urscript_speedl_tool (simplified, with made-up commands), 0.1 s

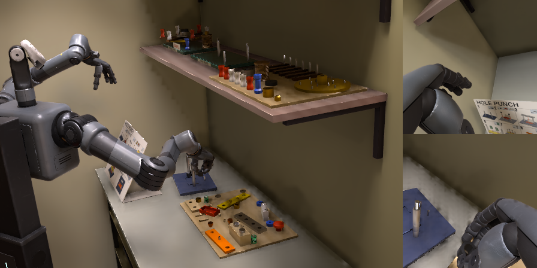R -63 814 1865, -17 96 22, 80 0 60, 16, tips 17 30 124, 25 63 124, 6 62 125, -14 43 57. L -471 463 2106, 0 100 0, -49 0 -87, 96, tips 17 13 122, 29 -106 123, 6 -107 125, -18 -107 121. Base. Camera 1779, -2 33 94, 100 7 0

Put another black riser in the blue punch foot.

right: speedl(in_tool([0.229, 0.073, -0.020, 0.01, 0.03, -0.04]), a=5)
right: rq_move(252)
right: set_thumb([0.000, 0.000, 0.000])
right: set_index([0.000, 0.000, 0.000])
right: set_middle([0.000, 0.000, 0.000])
right: set_ring([0.000, 0.000, 0.000])
left: speedl(in_tool([0.000, 0.000, 0.000, 0.00, 0.00, 0.00]), a=5)
left: rq_move(0)
left: set_thumb([0.000, 0.000, 0.000])
left: set_index([0.000, 0.000, 0.000])
left: set_middle([0.000, 0.000, 0.000])
left: set_ring([0.000, 0.000, 0.000])
set_base([0.000, 0.000, 0.00])
